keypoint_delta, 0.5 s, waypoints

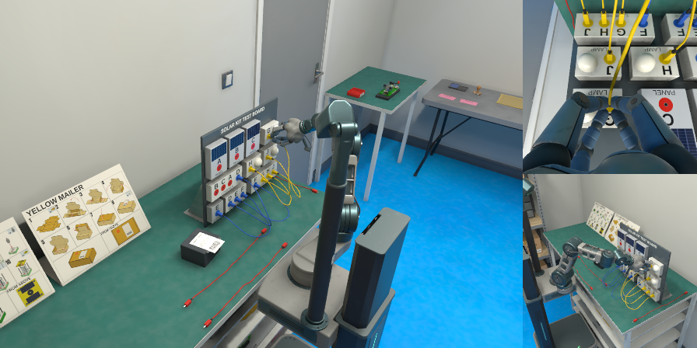R 106 913 1762, -68 56 47, -73 -59 -35, 11, tips 0 -14 157, 13 0 160, 0 16 158, -16 0 158. Base. Camera 1214, 2 53 85, 100 -4 0

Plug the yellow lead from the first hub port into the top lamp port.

R494499504492494496508506503t500504498i484500492m500500500r500500500 B500500500
